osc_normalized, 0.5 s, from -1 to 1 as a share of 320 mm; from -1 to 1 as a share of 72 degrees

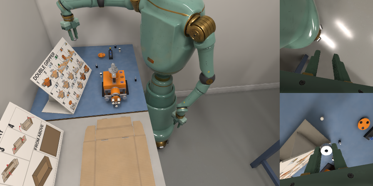R 452 -452 1035, -1 9 -100, -97 -26 -1, 26. L 73 282 483, 0 0 -100, 2 100 0, 30. Base. Camera 833 674 1638, -47 -52 -71, -77 64 3

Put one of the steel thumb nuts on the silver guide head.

[-0.148, 0.414, -0.027, -0.003, 0.002, 0.396, 1.00, 0.000, 0.000, 0.000, 0.000, 0.000, 0.000, 0.46, 0.000, 0.000, 0.000]
